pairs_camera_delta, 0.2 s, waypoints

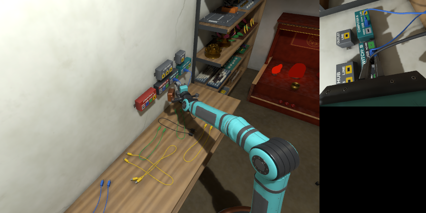R 122 -149 1292, -27 -63 72, 6 74 67, 11. Camera 1037, -6 -73 -68

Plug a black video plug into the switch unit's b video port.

position x=-6 y=-1 z=+3 rotation rx=+0.4 ry=-0.1 rz=-0.3 grip=-11
